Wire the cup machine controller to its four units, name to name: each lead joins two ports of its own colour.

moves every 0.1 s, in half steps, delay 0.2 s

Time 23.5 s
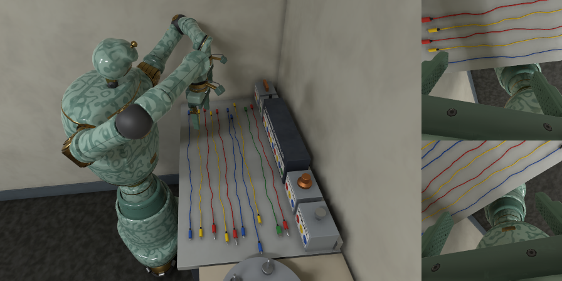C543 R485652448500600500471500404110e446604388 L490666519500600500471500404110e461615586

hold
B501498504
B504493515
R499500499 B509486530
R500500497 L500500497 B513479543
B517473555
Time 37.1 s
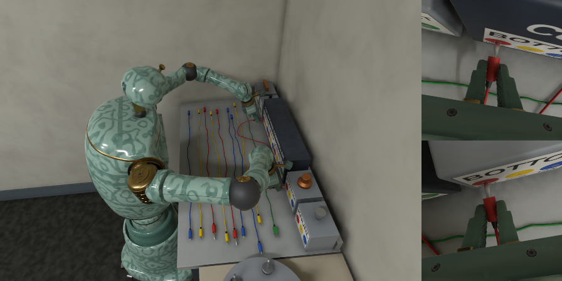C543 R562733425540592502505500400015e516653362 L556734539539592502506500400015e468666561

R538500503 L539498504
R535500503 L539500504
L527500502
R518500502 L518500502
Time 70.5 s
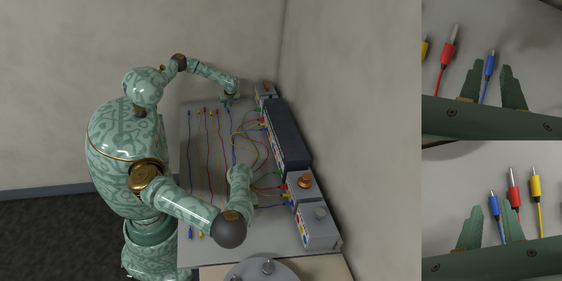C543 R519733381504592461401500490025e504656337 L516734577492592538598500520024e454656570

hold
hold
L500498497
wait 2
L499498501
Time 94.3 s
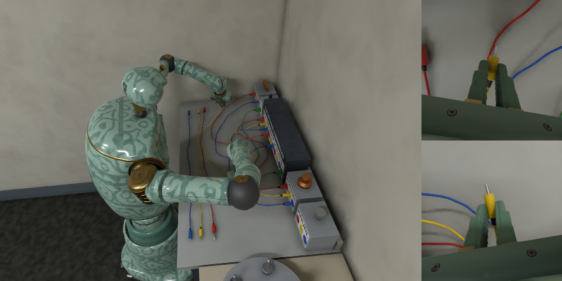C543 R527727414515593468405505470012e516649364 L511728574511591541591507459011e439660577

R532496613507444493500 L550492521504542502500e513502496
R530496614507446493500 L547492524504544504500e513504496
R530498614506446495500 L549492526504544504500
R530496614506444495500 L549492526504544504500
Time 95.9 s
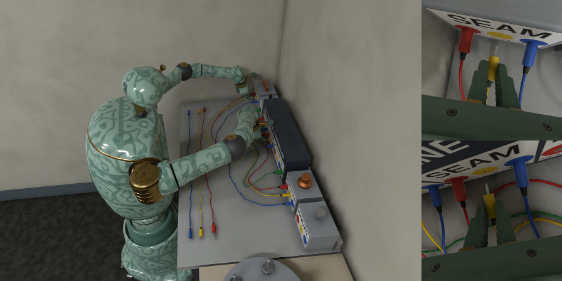C543 R554733497537590521506521402012e513665419 L550734591537590521506521402011e459669567

hold
L499498499
hold
hold
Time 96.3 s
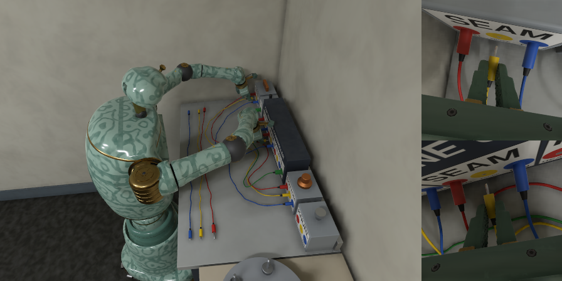C543 R554733497537590522506521402012e513665418 L550734591538590522506521402011e459669567

R501498499
hold
hold
hold
R506498500 L506498500500500503500
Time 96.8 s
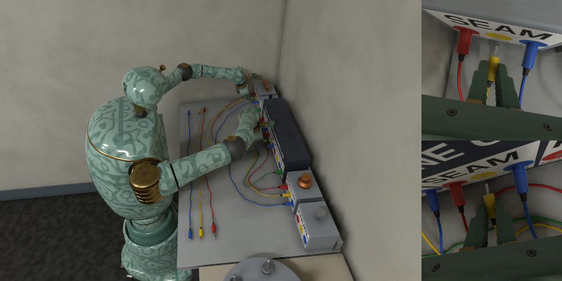C543 R554733497537590522506521402012e513665418 L550734591537590522506521402011e459669567

R513498502500500497500 L513496502
R516498502 L516498499
R514498500 L516498499
R518496499 L520496501
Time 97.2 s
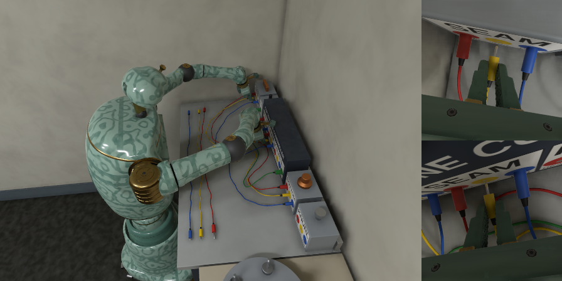C543 R557733497538590521506521402012e512666419 L552734591536591521506521402011e462669565

R525498501 L525498501
R531498501 L531498504501500499500
R534498501 L531498504
L531498504
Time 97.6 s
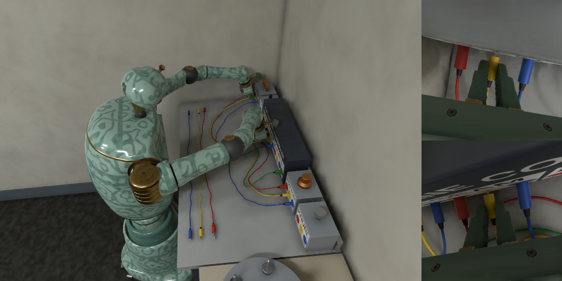C543 R559733498537590521506521402012e511667421 L555734591535591521505521402011e466670562

L525498504
R513500502 L511498503
R503500500 L499498501
L499498501
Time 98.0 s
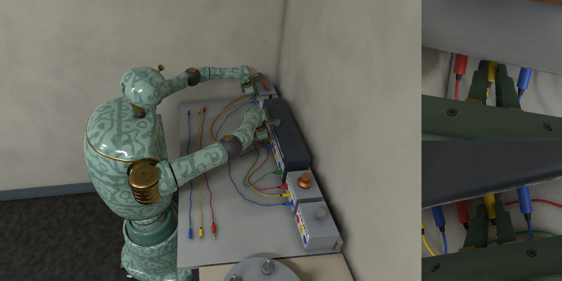C543 R560732498536591521506520402012e510668423 L556734591534592521505521402011e470671558

R504500499 L500498500
hold
hold
R500500500500500500500
hold
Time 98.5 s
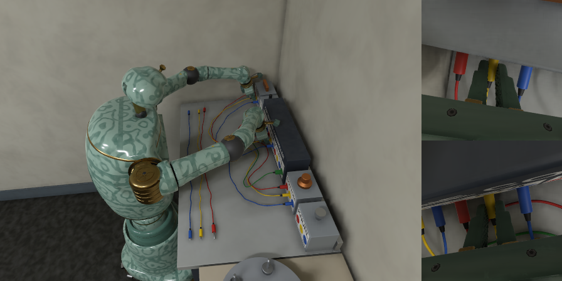C543 R560732498537590521506521402012e511667421 L556734591536591521505521402011e467671561

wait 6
R499498499500500500513 L500498500500500500513
hold
hold
hold
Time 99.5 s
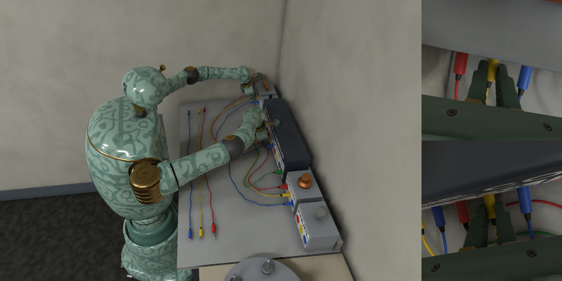C543 R560732498538590521506521402023e511667421 L556734591536591521505521402024e467671561

R499494499 L496494498
R492476491501506499500 L486474494499494499500
R481456480499514499500 L472454491497484497500
R464452459496532501500 L458454493496466496500
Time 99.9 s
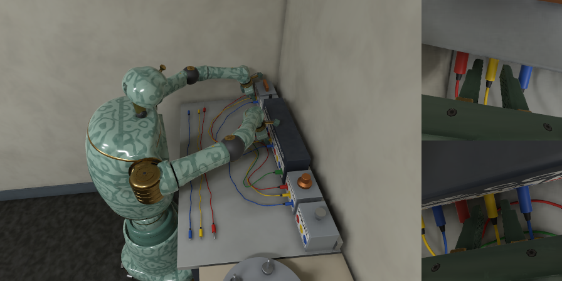C543 R560731497538590521504521402025e512665420 L555732591536591522507521402024e465669563

R452464443494546505500 L446466498496450496500
R448484430494554505500 L435484504495444494500
R443500422494554505500 L425496508495444494500
R439508417493554507500 L419504510495444494500
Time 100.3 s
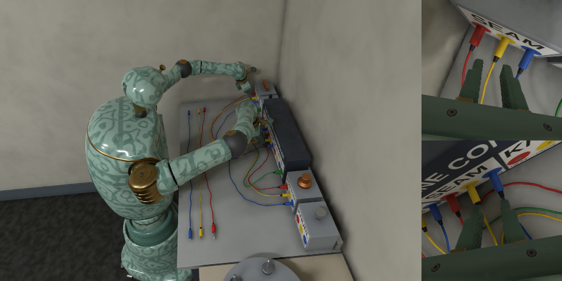C543 R552723488540591509480518404025e513657416 L546724590532590529534518408024e458664568

R439508415493556507500 L419508510495442494500e454488521
R439510415493556507500 L419510513495442494500
R438510416493556507500 L418510512495442494500
R436510417493556507500 L416510510495442494500
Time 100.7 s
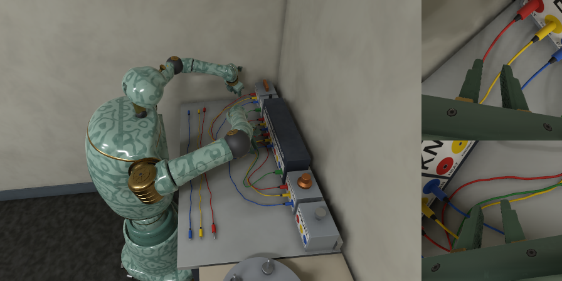C543 R539725470536593489443513419025e515650409 L530725593523590538569512429024e447662574

R436510417493556507500 L416510510495442494500
R435510416493556507500 L416510510493442496500
R435510416493556507500 L418510509493444496500
R433510417493554507500e513520449 L418510509495444494500
